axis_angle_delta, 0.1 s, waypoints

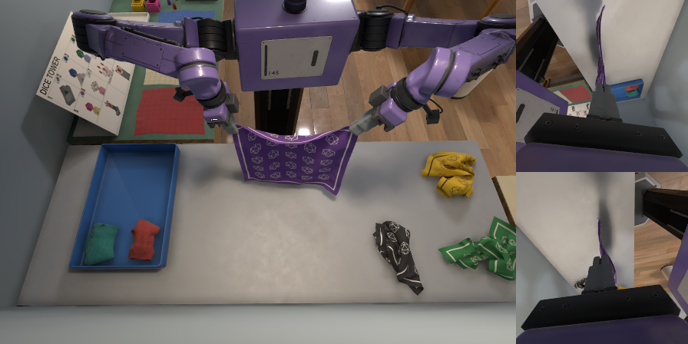R 351 -195 1146, 3 24 -97, -99 13 0, 2. L 407 114 1191, -6 -47 -88, 88 -45 18, 2. Base. Camera 766 -151 1757, -42 2 -91, 8 100 -1

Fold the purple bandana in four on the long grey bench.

right position: 0.0 0.0 1.4; rotation: -0.65 0.23 0.73 0.1; gripper: 0.0
left position: -0.7 0.2 -0.2; rotation: -0.04 0.47 0.88 7.3; gripper: 0.1
base: 0.0 0.0 0.0
